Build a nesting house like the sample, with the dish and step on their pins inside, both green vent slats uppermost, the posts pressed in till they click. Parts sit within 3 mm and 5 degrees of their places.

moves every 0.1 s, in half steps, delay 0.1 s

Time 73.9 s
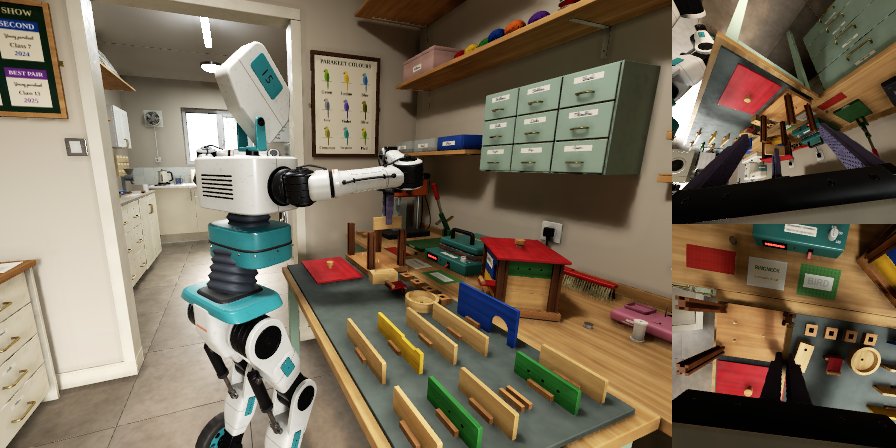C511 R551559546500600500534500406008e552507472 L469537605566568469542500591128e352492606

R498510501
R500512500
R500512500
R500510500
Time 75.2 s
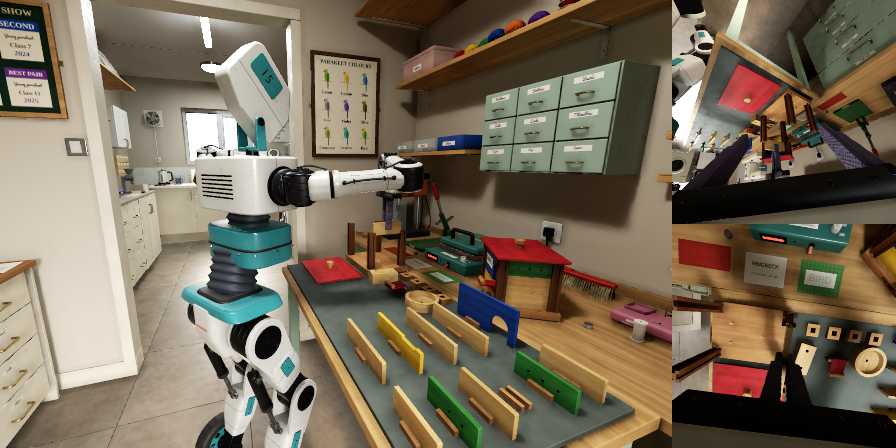C511 R551565546500600499533500406008e552509472 L469537605566568469542500591128e352492606

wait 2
R500542500
R500586500e502528496
R502604499e502532492
R502602499
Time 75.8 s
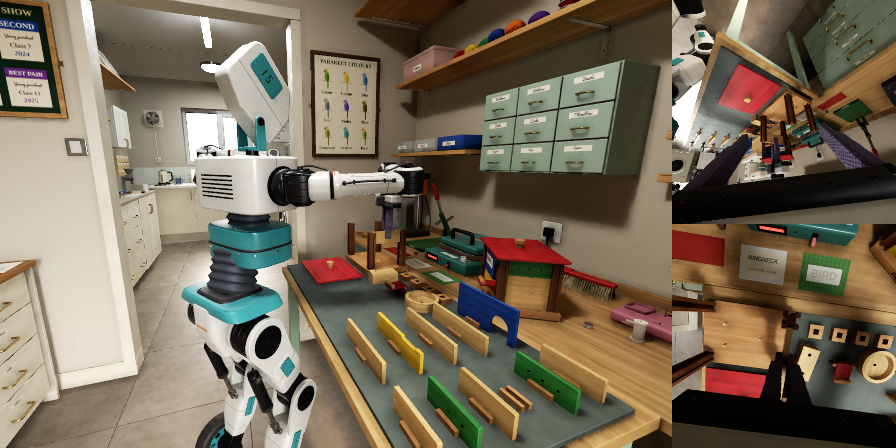C511 R551577546500600499533499406008e552512472 L469537605566568469542500591128e352492606

R500602500
R500596500
R500566500
R500534500
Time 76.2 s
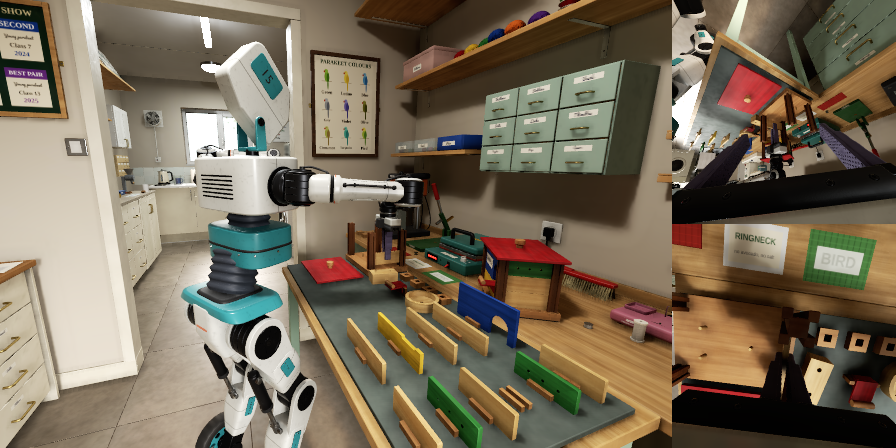C511 R551598546499600499533499406008e552520472 L469537605566568469542500591128e352492606

hold
R500504500
hold
hold
R500500500
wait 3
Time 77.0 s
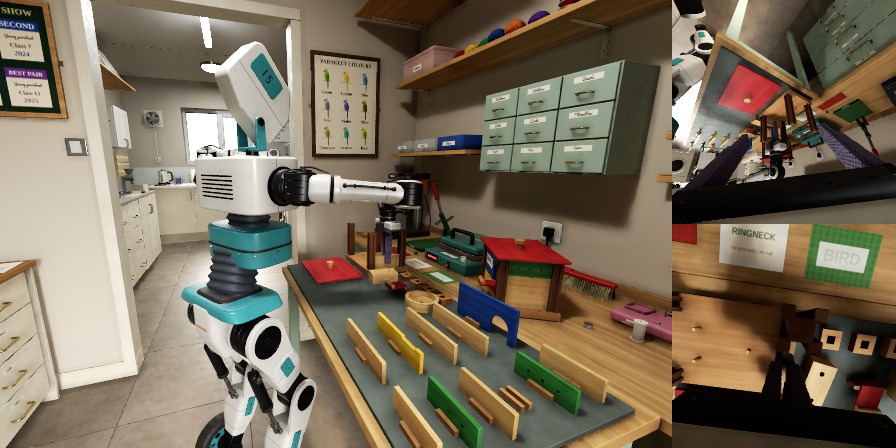C511 R551600546500600500533500406008e552522472 L469537605566568469542500591128e352492606

R500500500500500500514
hold
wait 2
R500494500
R500474500
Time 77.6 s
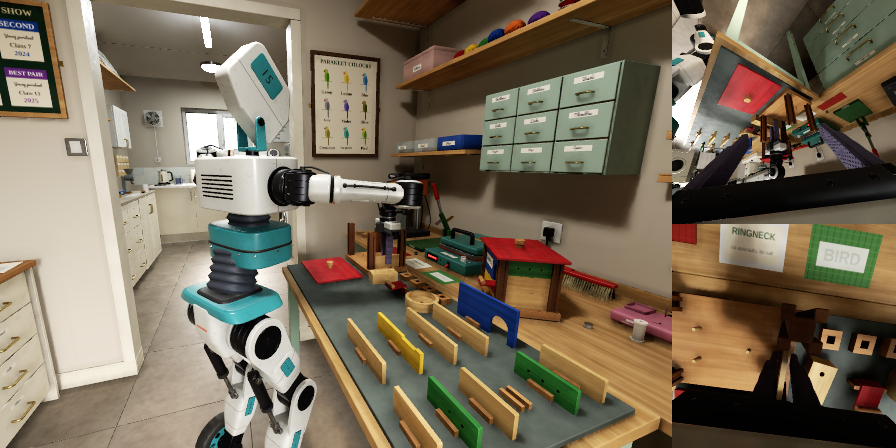C511 R551600546500600500533500406022e552522472 L469537605566568469542500591128e352492606

R501452497
R500434488500502500500
R503436466500508500500
R506464427500518500500
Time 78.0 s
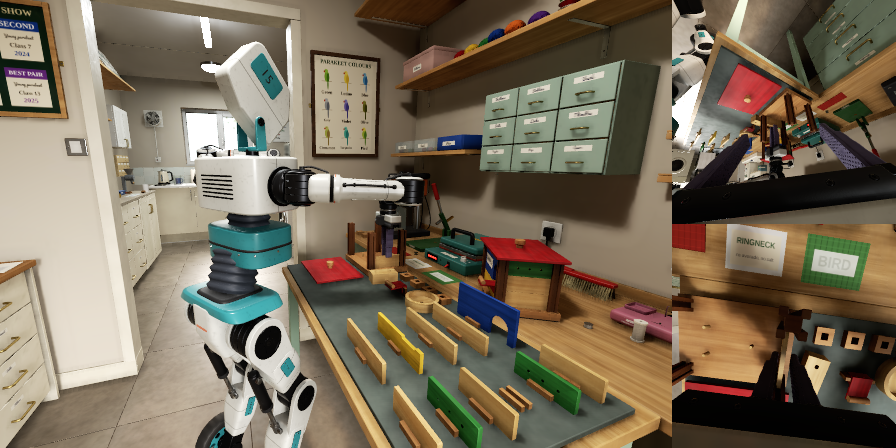C511 R551591545500600500532500405022e553519470 L469537605566568469542500591128e352492606

R510492394498528501500
R511502377498532501500
R510504371500532500500
R511506368500534500500
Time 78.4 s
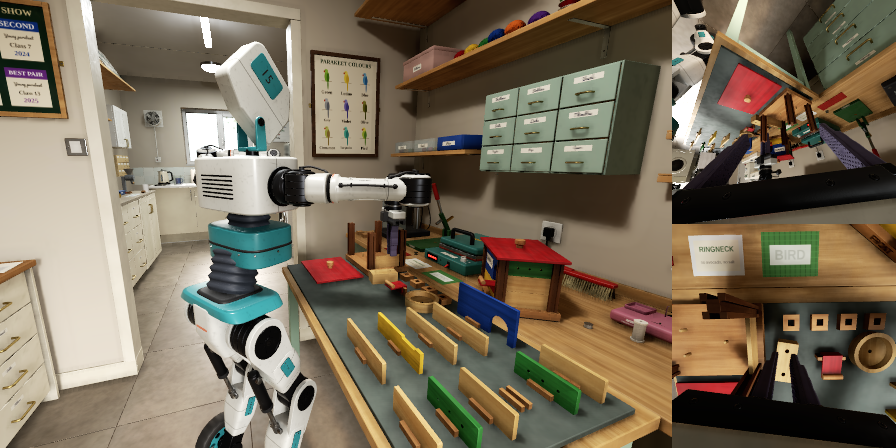C511 R553586524500600500514500401022e552517449 L470537605566568469542500591128e352492606

R511506368498534501500
R511506368498532501500
R511506368498532501500
R511504368498534501500
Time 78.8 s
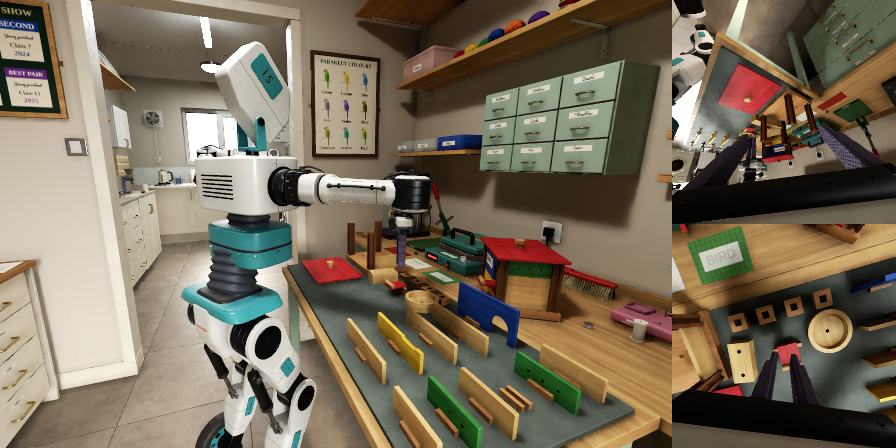C511 R556587496501600501489501401022e541516422 L469537605566568469542500591128e352492606

R512504370498534501500e415498411 Le500500500
R511506368498532501500
R512506370498532501500
R511504368498534501500
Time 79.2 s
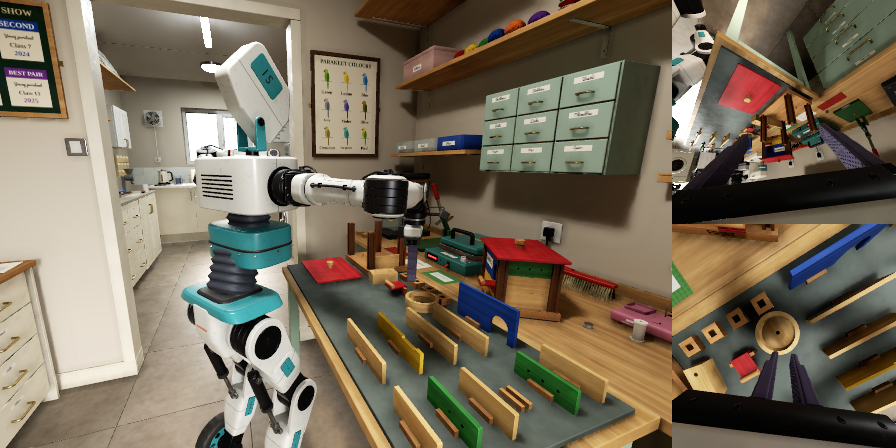C511 R558588467500600501465501406022e522515401 L469537605566568469542500591128e352492606

R512504370498534501500e415496455
R512504370498534501500e420500463
R512506370498532501500e431500473
R511506368499532498500e437500479
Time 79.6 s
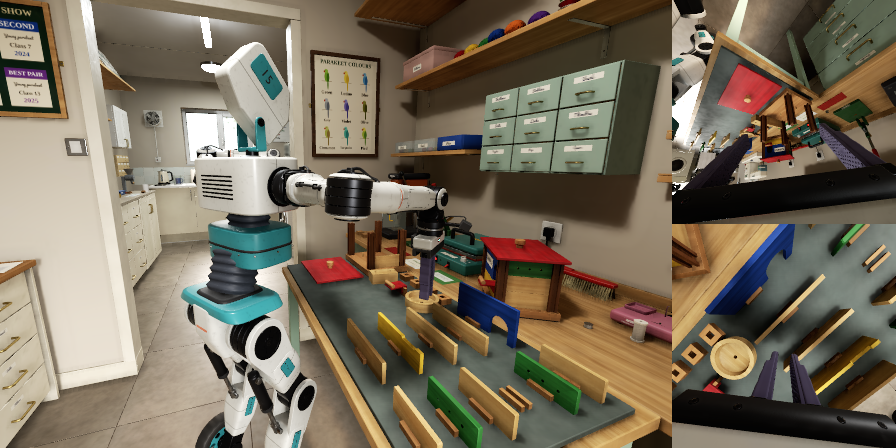C511 R561589439500600501442500418022e503514391 L469537605566568469542500591128e352492606

R511504368499534498500e450504486
R512504370497534499500e464502491
R512506370498532501500
R512504370498532501500
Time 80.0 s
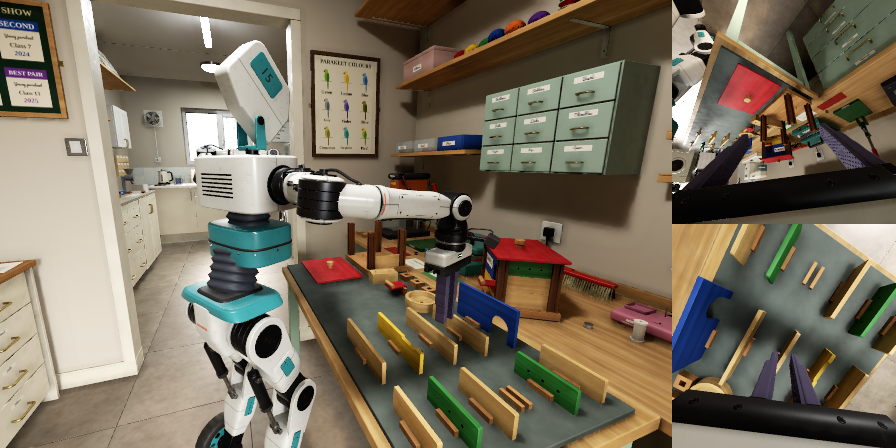C511 R563590410500600501424500435022e492515388 L469537605566568469542500591128e352491606

R512504370497534499500e497506499
R512504370497532499500
R511510384499528498500
R509522416497522499500
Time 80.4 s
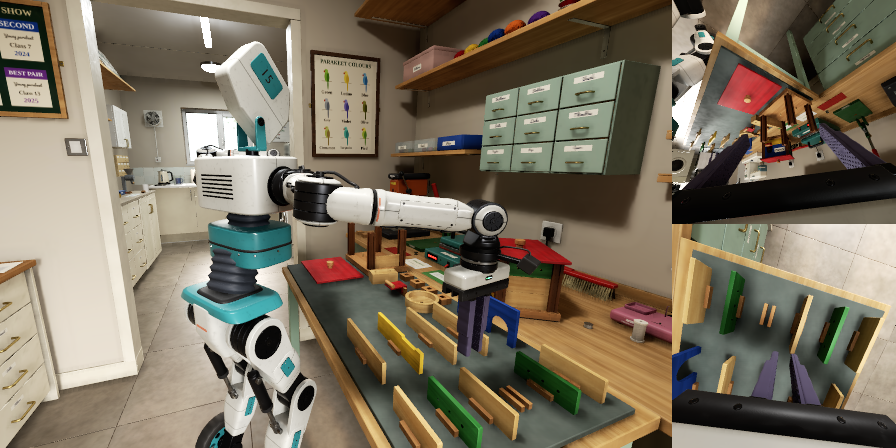C511 R565591382499600501410500456022e491516388 L469538605566568469542500591128e352492606

R507528449497514499500
R506516478
hold
R501500502497500499500
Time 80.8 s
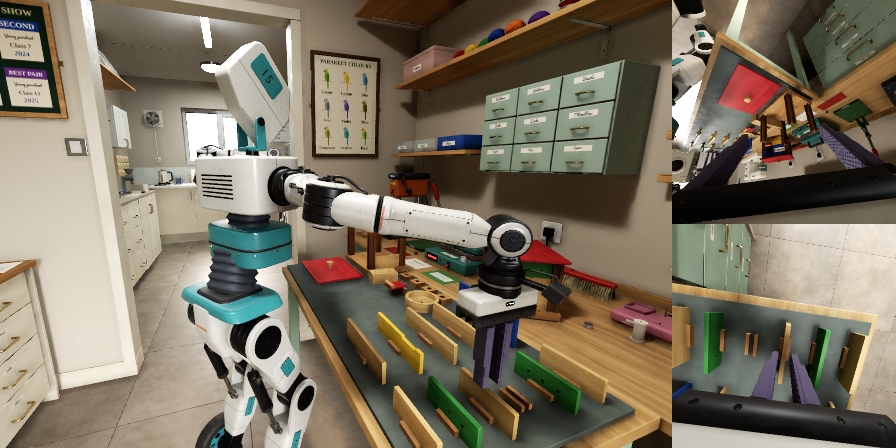C511 R567595369500600501406500467022e495518388 L470537605566568469542500591128e352492606

R500500500
hold
hold
hold
R500536500
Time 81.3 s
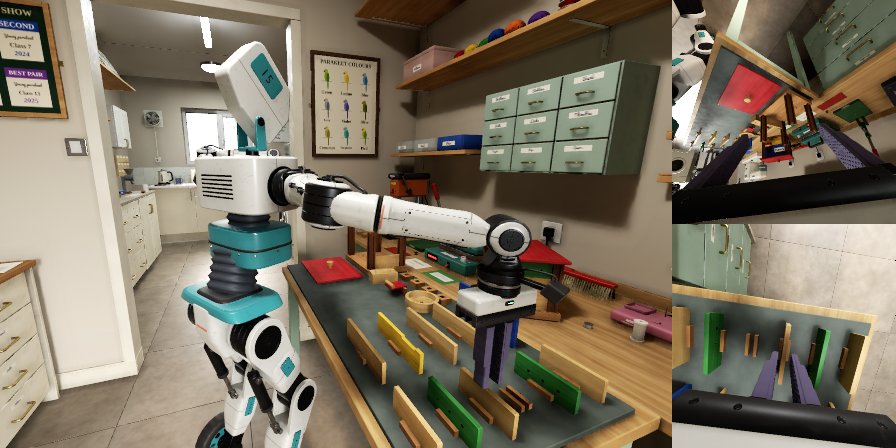C511 R567595369500600500406500467022e495517388 L469537605566568469542500591128e352492606

R498568501e508532502
R500556500
R500526500
hold
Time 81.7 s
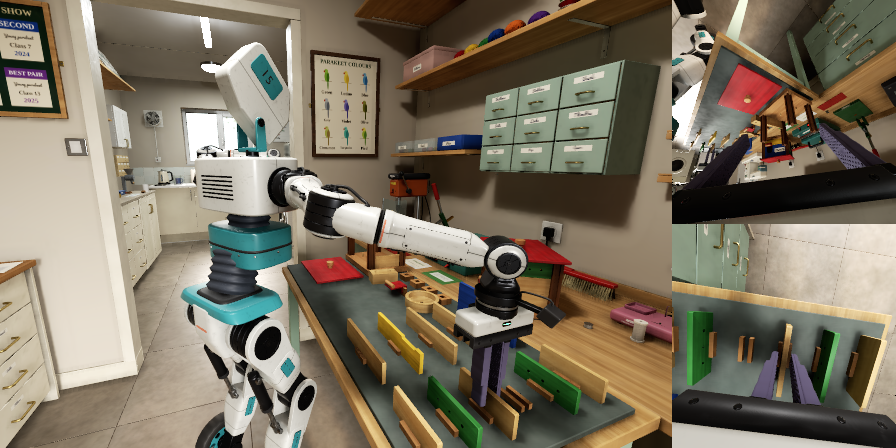C511 R566605369500600500406500467022e496522389 L470537605566568469542500591128e352492606

R498502501
hold
hold
R500500500500500500478
hold
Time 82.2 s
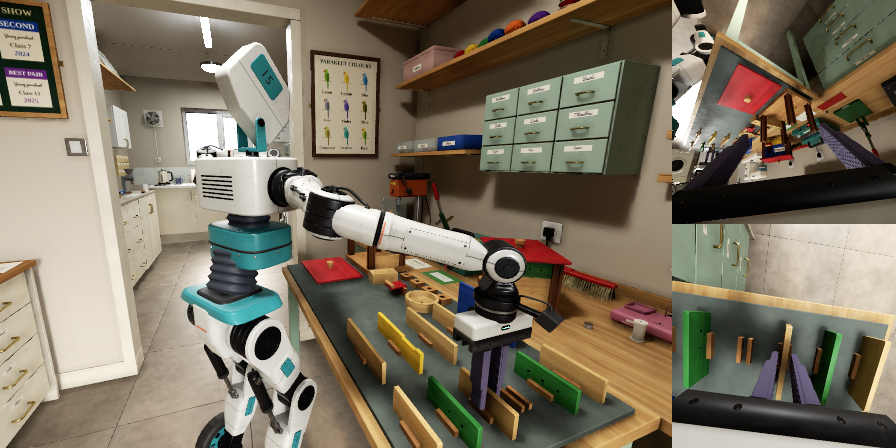C511 R566606369500600500406500467022e496522389 L469537605566568469542500591128e352492606

hold
hold
hold
hold
R500496500
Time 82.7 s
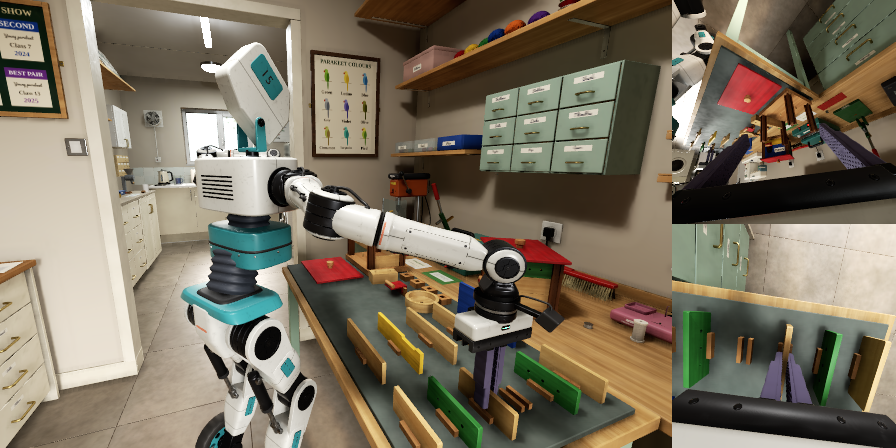C511 R566606369500600500406500467008e496522389 L469537605566568469542500591128e352492606

R500478500
R499454505
R496424528500494500500e480468493
R492402553500488500500e473462493 Le501500502
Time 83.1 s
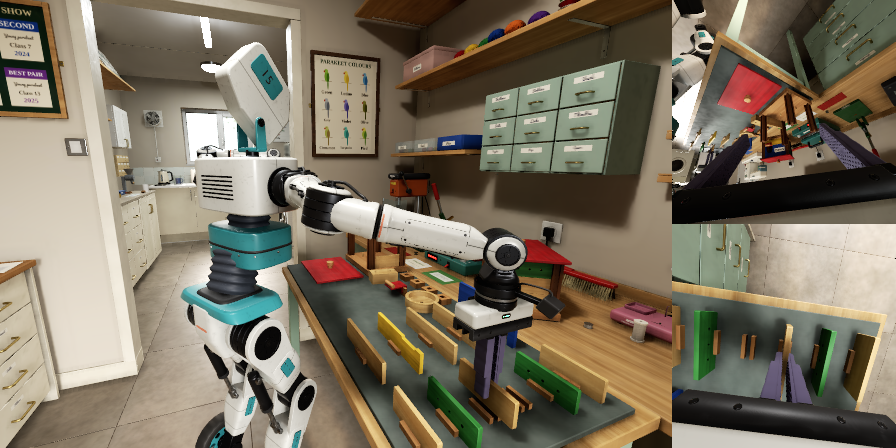C511 R566599370500600500406500466008e495520388 L469537605566568469542500591128e352492606

R489404581501484502500e471464494 Le501500502
R487420603503480501500e475470496
R484442619503476501500e483476498
R482456627501474502500e496486500
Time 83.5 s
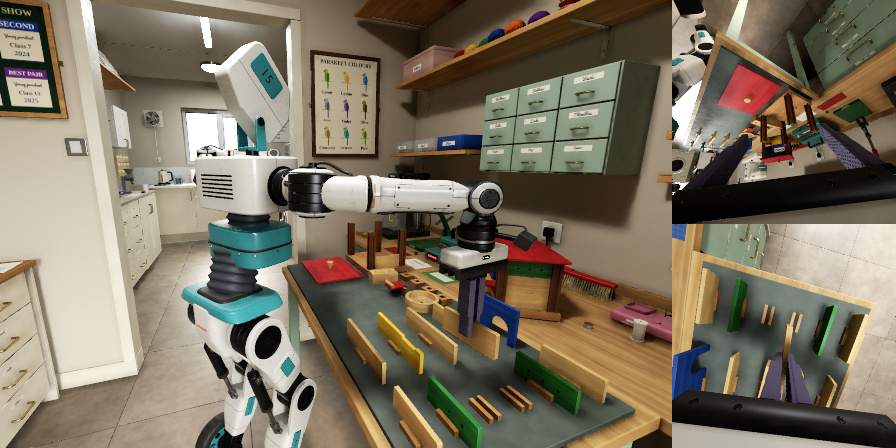C511 R564580389501600499411501454008e489512387 L469537605566568469542500591128e352492606

R480466632501474502500e508492502
R482470634503474501500e521496504
R482472634504474502500e537496508
R482470634503474501500e549496513
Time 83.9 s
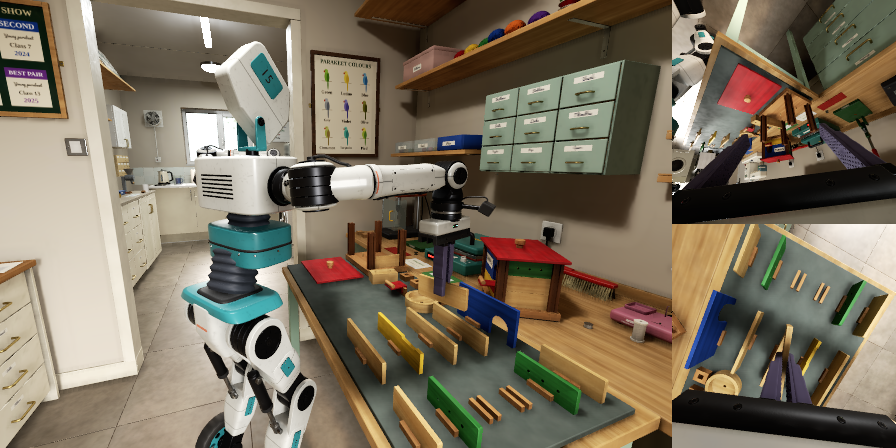C511 R559572417501600499422500438008e489509387 L469537605566568469542500591128e352492606

R483470636501474502500e560498516
R483470633501474502500e573500522
R482472634503474501500e583506530
R482472634503474501500e595510544
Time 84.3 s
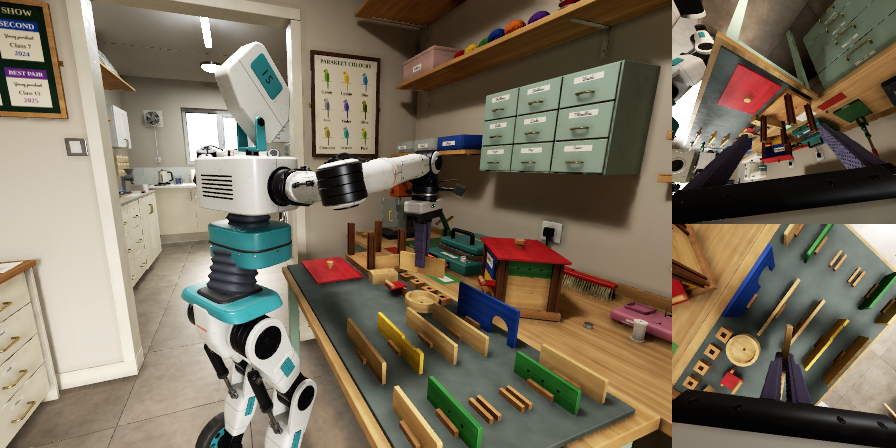C511 R556566445501600499435500424008e502509391 L469537605566568469542500591128e352492606

R482470631501474502500
R482470631501474502500
R482472631503474501500
R482472631503474501500
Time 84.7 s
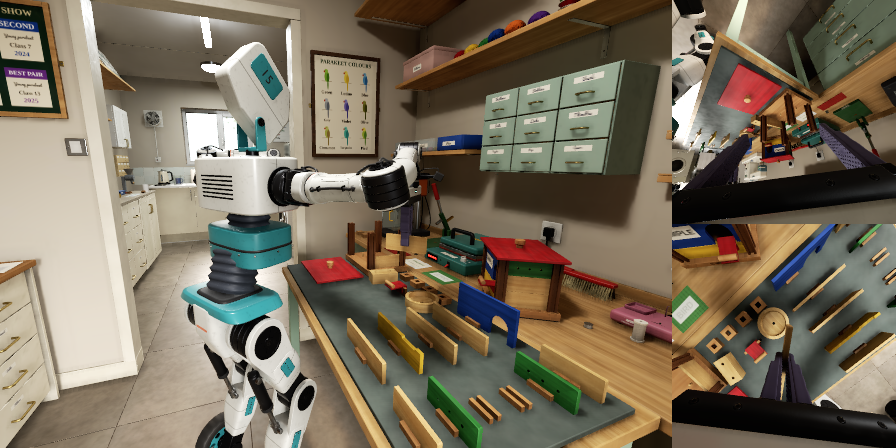C511 R551559474500600499451500413008e524511403 L469537605566568469542500591128e352493606

R482470631500474500500
R482470631500474500500
R480472632502474499500e565504638 Le500498500
R480472632503474501500e545478631 Le500498500
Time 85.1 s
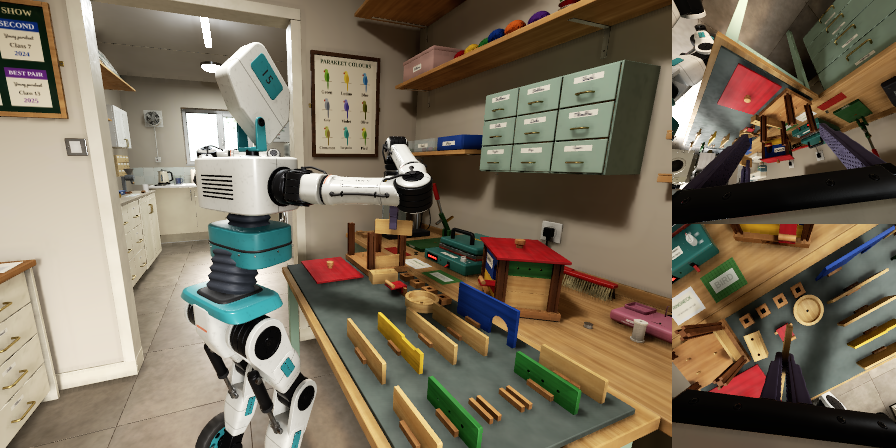C511 R547553502500600499469499405008e546516431 L470537605566568469542500591128e352492606

R480476632502472499500e528458625
R482484631502472499500e513446613
R482492631502474499500e500436609
R482496631504474500500e489440607
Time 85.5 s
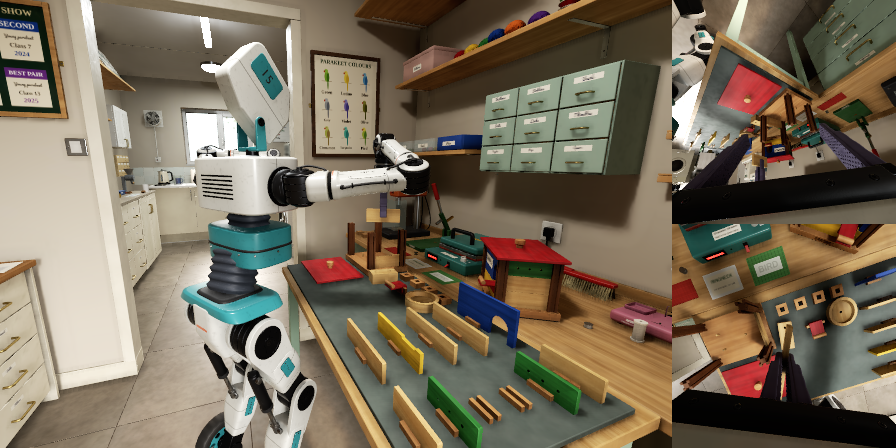C511 R543548531500600498489498401008e552508459 L469537605566568469542500591128e352492606

R484500630504474500500e482464611
R485500632503474498500e473480616
R485502632502474499500
R483500633502474499500
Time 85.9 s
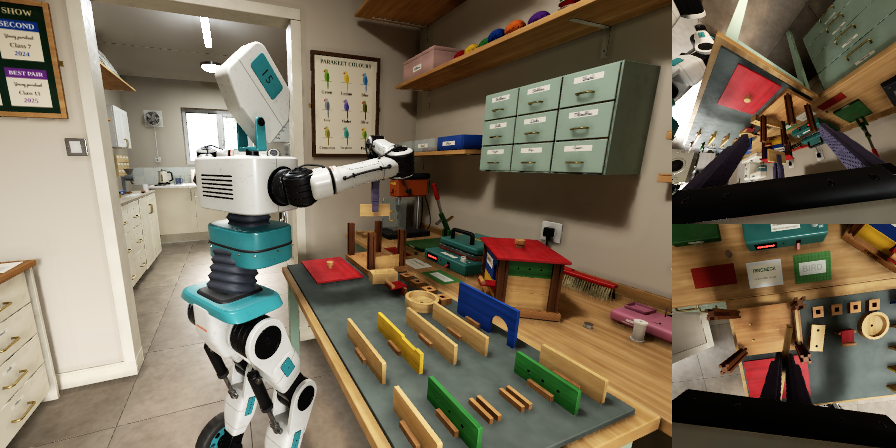C511 R539548559500600499509499400008e548499484 L470537605566568469542500591128e352492606

R484502630504474500500
R485504625503476498500
R489522604503480498500
R492542581503484498500
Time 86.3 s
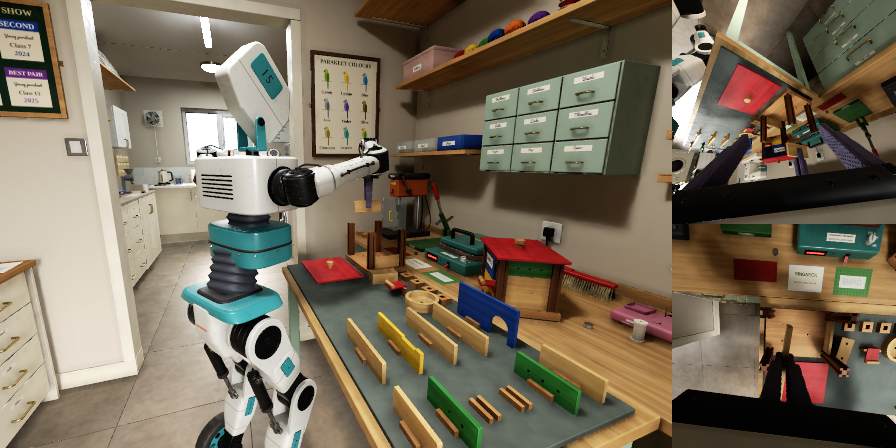C511 R535548586500600498527499404008e534498511 L469537605566568469542500591128e352492606

R499552549503490498500
R503550521
R505532504
R504512500
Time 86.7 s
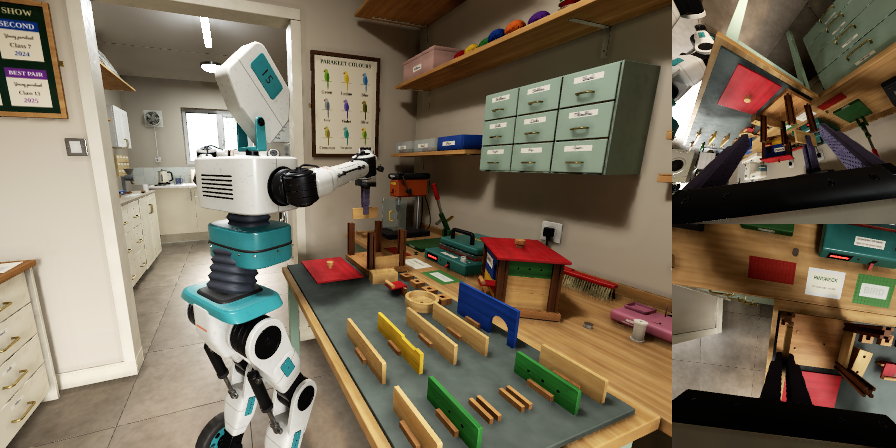C511 R534559595501600500533499405008e525502522 L469537605566568469542500591128e352492606

hold
hold
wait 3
R500502500500498500500
R498504501
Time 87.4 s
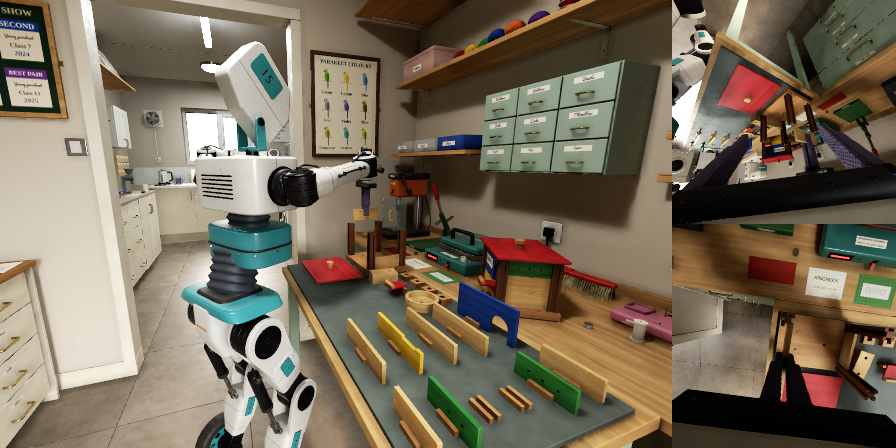C511 R534559595501600500532500405008e525503522 L469537605566568469542500591128e352492606

R499506503
R499508503
R500510500
R500512500
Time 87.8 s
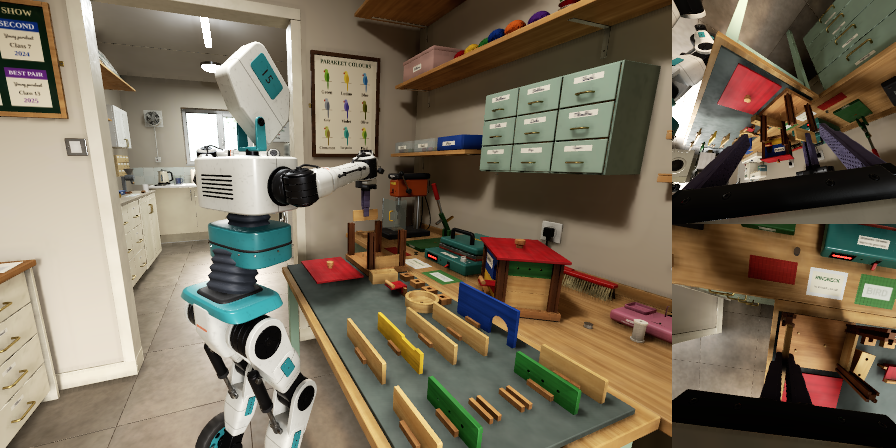C511 R534560596501600500533500406008e525503522 L469537605566568469542500591128e352492606

R500512500
R500510500
R500510500
R500510500
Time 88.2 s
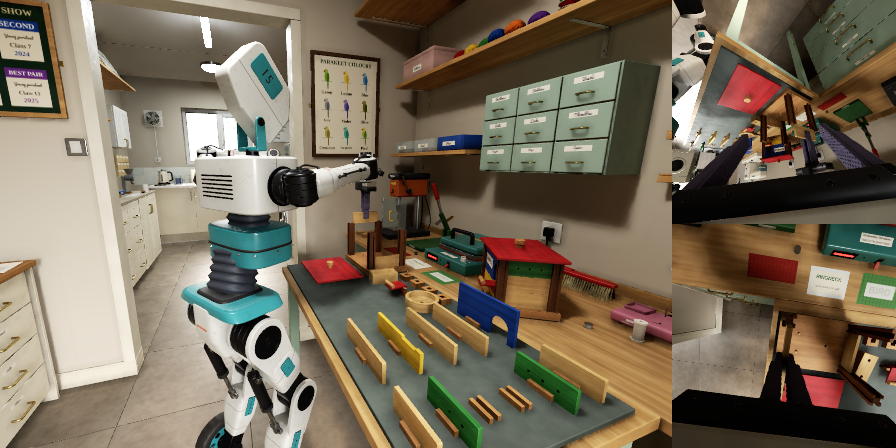C511 R534563596501600500533500406008e526505521 L469537605566568469542500591128e352492606

R500512500
R500508500
hold
hold
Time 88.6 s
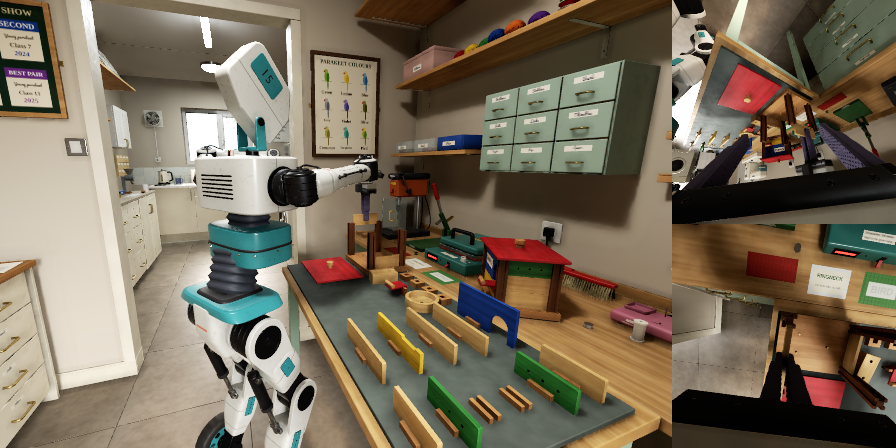C511 R534565596501600500533500406008e526506521 L469537605566568469542500591128e352492606

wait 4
R500544500
R500586500
R502604499
R502600499
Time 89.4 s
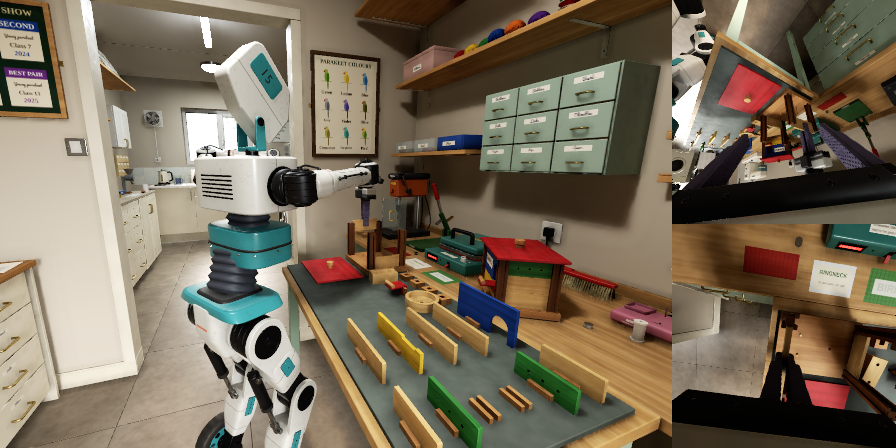C511 R534574596500600500533500406008e527510521 L469537605566568469542500591128e352492606

R500600500
R500596500
R500568500
R500534500
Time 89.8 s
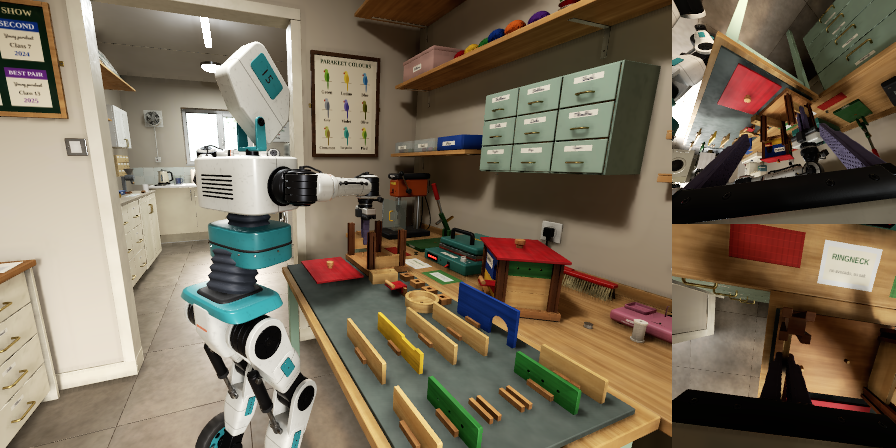C511 R534596596500600500533500406008e527521521 L469537605566568469542500591128e352492606

R500512500
hold
hold
R500500500500500500500
hold
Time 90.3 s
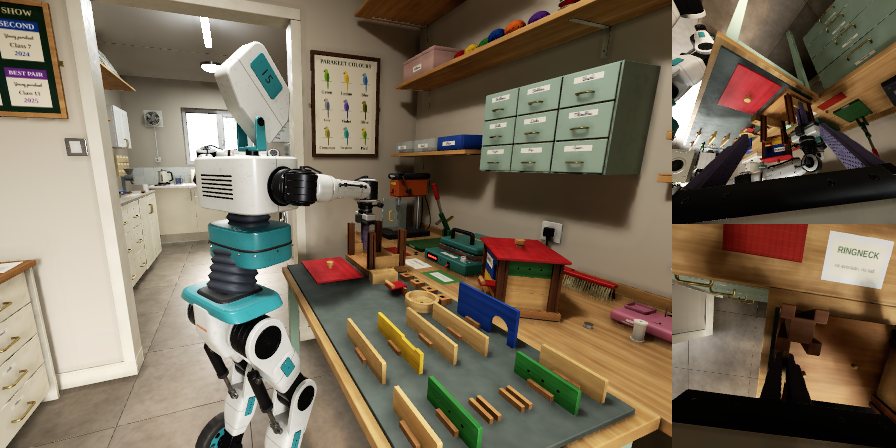C511 R534600596500600500533500406008e527523521 L469537605566568469542500591128e352492606

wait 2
R500502500500500500540
R500502500500500500540
R500502500500500500540
R500500500500500500540
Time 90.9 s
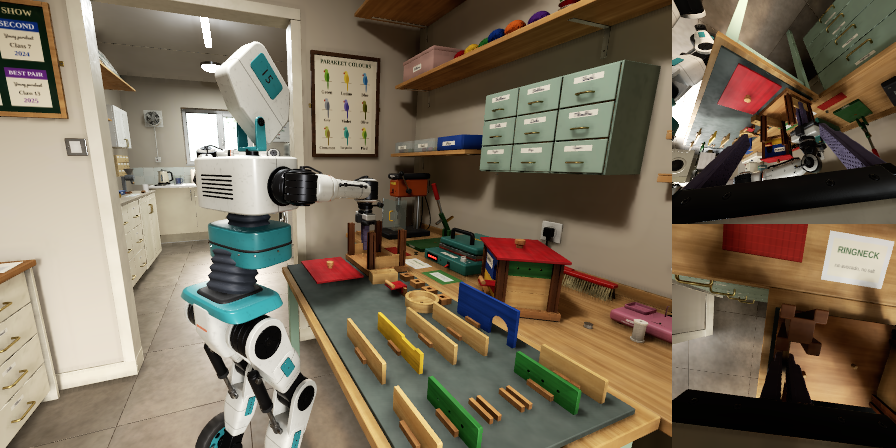C511 R534600596500600500533500406009e527523521 L469537605566568469542500591128e352492606

R501498502500500500540
R501498502500500500540
R500500500500500500540
R500500500500500500540
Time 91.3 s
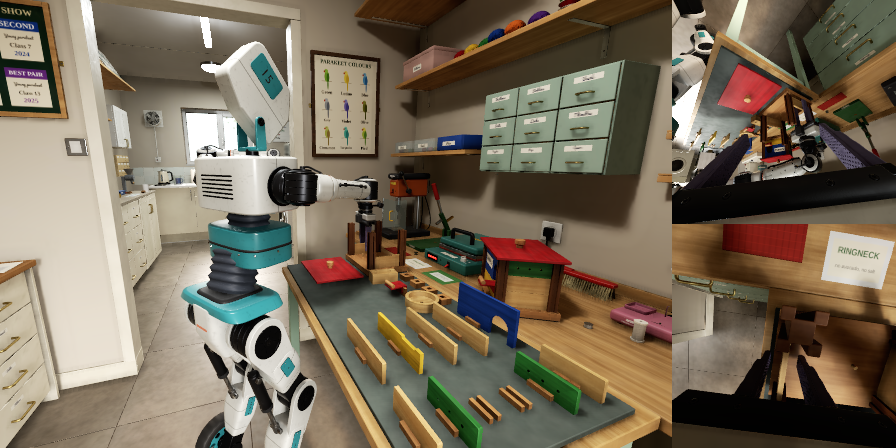C511 R534600596500600500533500406054e526524522 L469537605566568469542500591128e352492606

R500500500500500500538
hold
hold
R500486500
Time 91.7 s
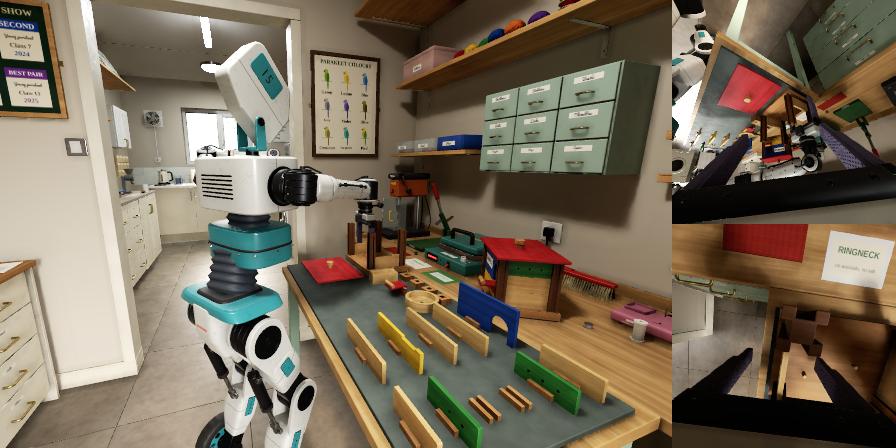C511 R534600596500600500533500406114e526524521 L469537605566568469542500591128e352492606

R500466500
R500430500
R499398498500498500500
R502382483500490500500
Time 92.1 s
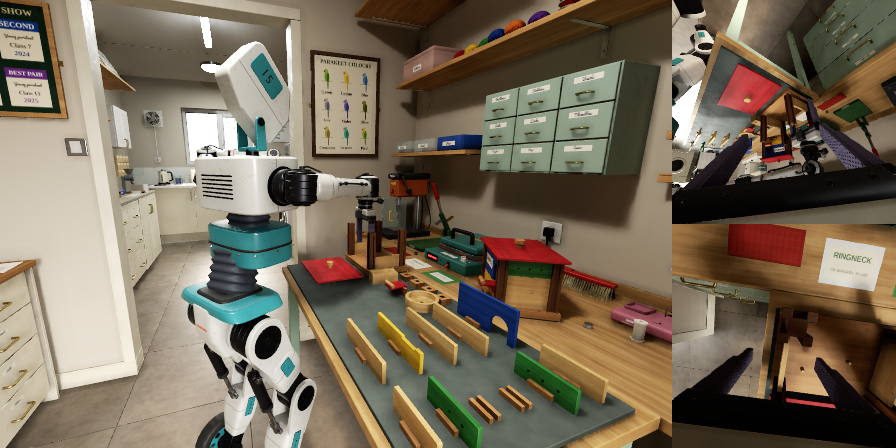C511 R534592596500600500533500406114e528520521 L469537605566568469542500591128e352492606

R506382459500478500500
R510398431498462501500
R515422403498448501500
R518452385498436501500
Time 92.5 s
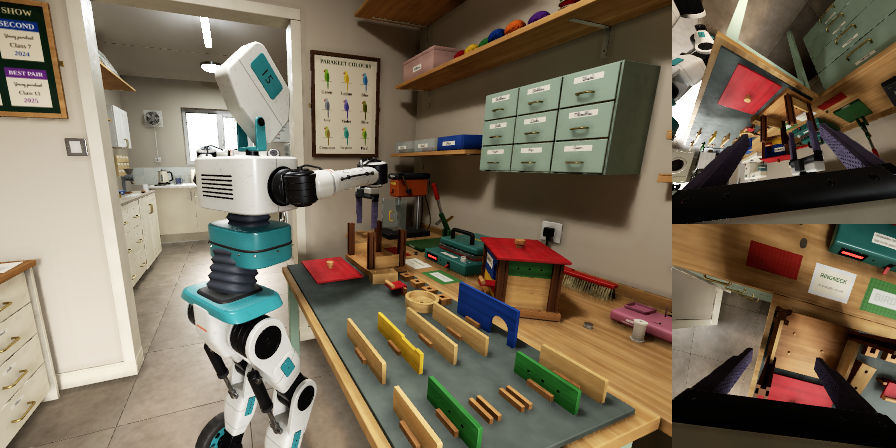C511 R535568588501600501548500412114e535507512 L469537605566568469542500591128e352492606

R521480374498430501500
R519496370498428501500
R519500370497428502500
R519502370497428502500
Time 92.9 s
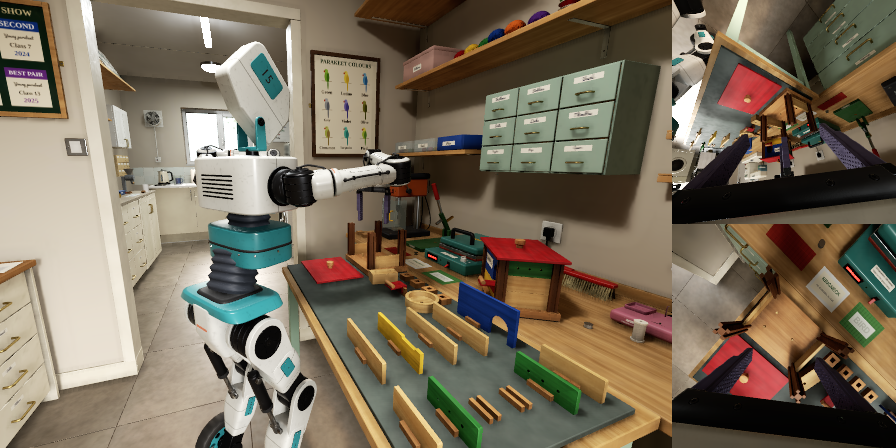C511 R540561562501600502585500447114e549506487 L469537605566568469542500591128e352492606

R519504370497428502500
R518518380497434502500
R515538396497442502500
R511572428498460501500
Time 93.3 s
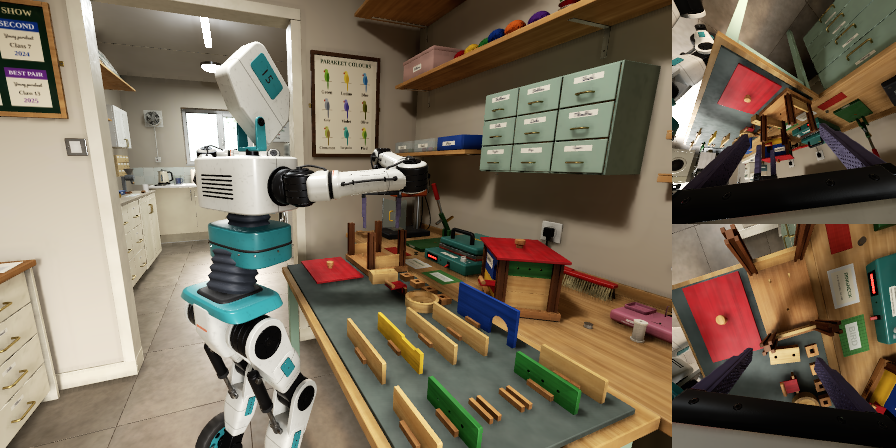C511 R544562535501600501600499496114e553509461 L469537605566568469542500591128e352492606

R505602465498480501500
R502618487e499528487
R501620497497498499500
R502596499
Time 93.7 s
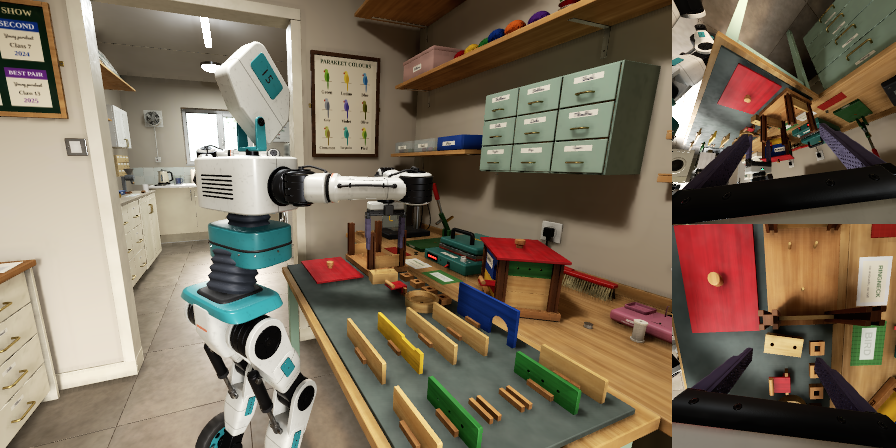C511 R545582525500600500599500516114e552516450 L469537605566568469542500591128e352492606

R499566498
R500532500
R500510500
hold
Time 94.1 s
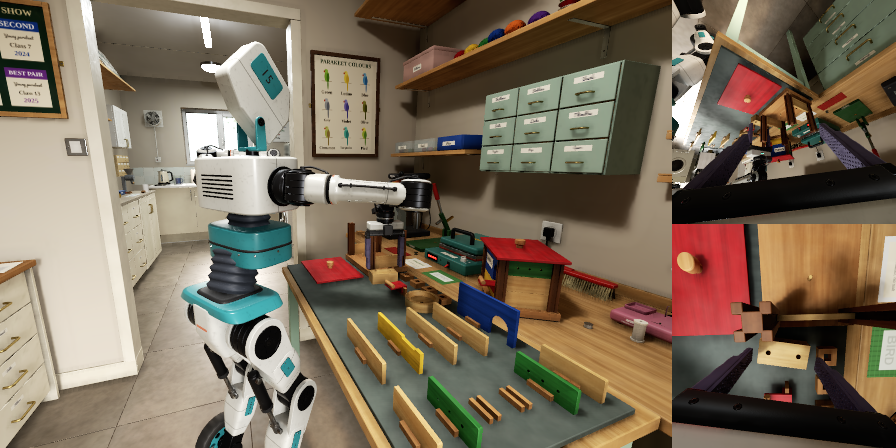C511 R545597524500600499599500516114e552520451 L469537605566568469542500591128e352492606

hold
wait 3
R498530501
R497554499500498500500
R499546498
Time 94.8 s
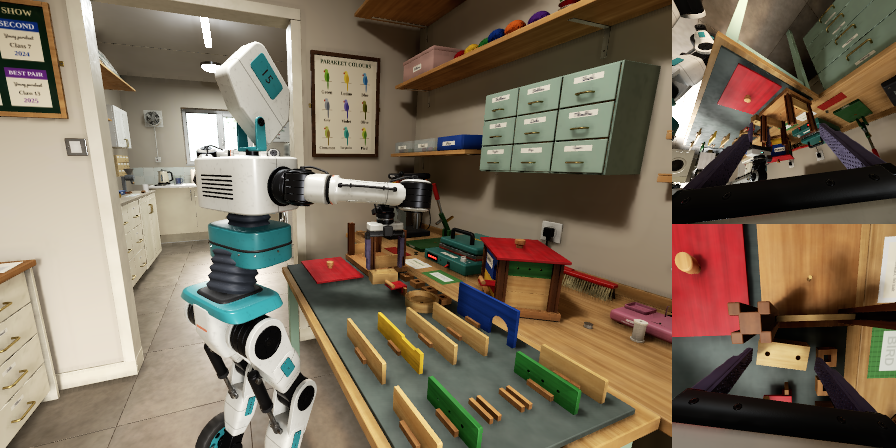C511 R545599525500600500599500516114e552521451 L469537605566568469542500591128e352492606

R500524500
hold
R500502500
hold
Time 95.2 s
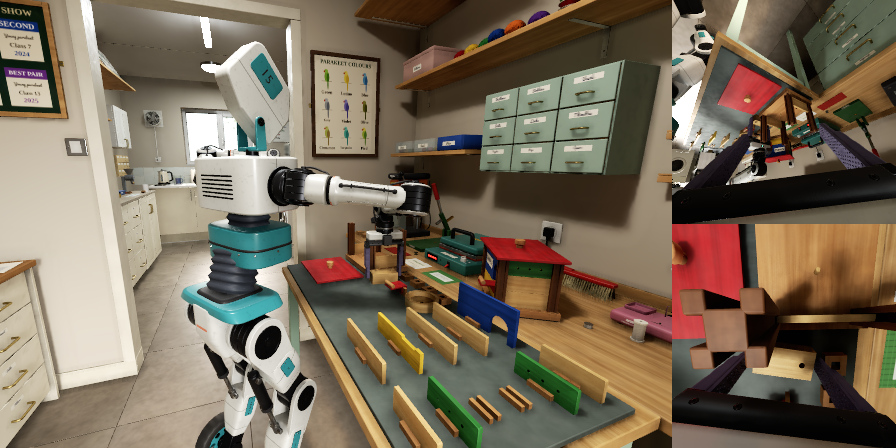C511 R545606524500600500599500517114e552523451 L469537605566568469542500591128e352492606

hold
R500500500500500500460
R500500500500500500460
R500500500500500500460
hold
R500500500500500500460
R502500499500500500490
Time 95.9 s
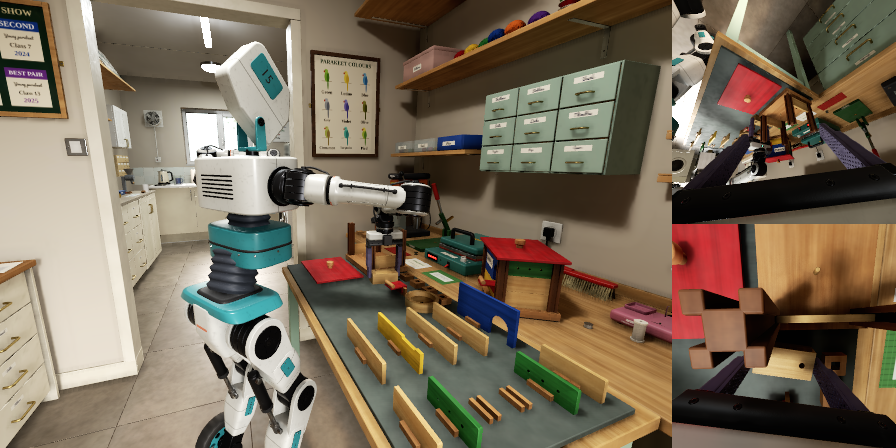C511 R545606524500600500599500517099e552523451 L469537605566568469542500591128e352492606

R500488500500500500490
R500470500500500500490
R500438500
R500404500
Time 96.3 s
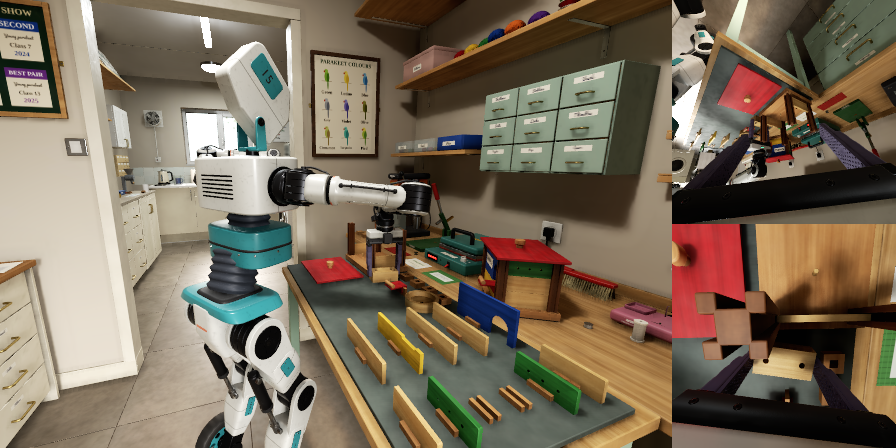C511 R545603524500600500599500517100e552523451 L469537605566568469542500591128e352492606

R498382501
R500376500e500458500 Le500498500
R500378500
R500386500
